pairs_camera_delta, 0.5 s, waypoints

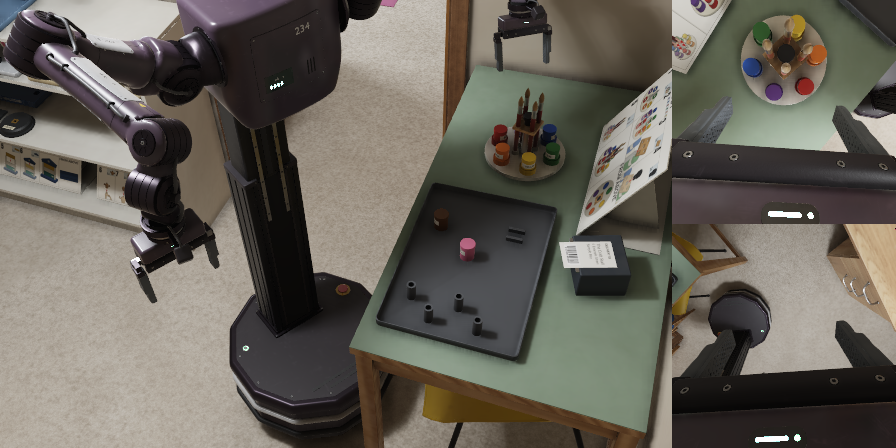R -261 91 1337, 8 68 73, -82 46 -35, 110. L 471 -408 1977, 13 87 48, -98 18 -7, 110. Base. Camera 1447, -8 -68 -73

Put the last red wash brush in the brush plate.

done
